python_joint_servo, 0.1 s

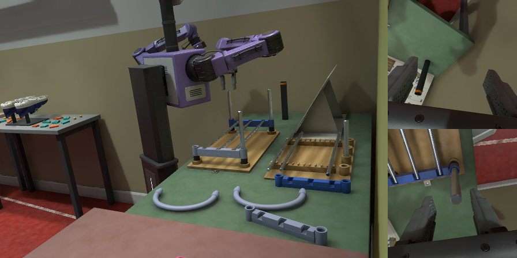R joints 105 32 88 126 -42 -106 97, 332 -39 250, 0 0 -100, -50 86 0, 50. L joints 149 81 60 125 -38 -103 43, 424 277 372, 32 -22 -92, 56 83 0, 94. Torso joints 831. Base. Camera -748 -1447 543, 49 83 -27, 84 -54 -12
right.servo_j([1.838, 0.560, 1.541, 2.195, -0.732, -1.856, 1.686])
right.gripper.move(0.050)
left.servo_j([2.605, 1.415, 1.042, 2.190, -0.668, -1.805, 0.756])
left.gripper.move(0.094)
torso.move(0.831)
base.move(0.000, 0.000, 0.000)

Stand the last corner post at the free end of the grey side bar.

right.servo_j([1.962, 0.686, 1.592, 2.202, -0.517, -1.969, 1.644])
left.servo_j([2.604, 1.412, 1.042, 2.191, -0.669, -1.802, 0.758])
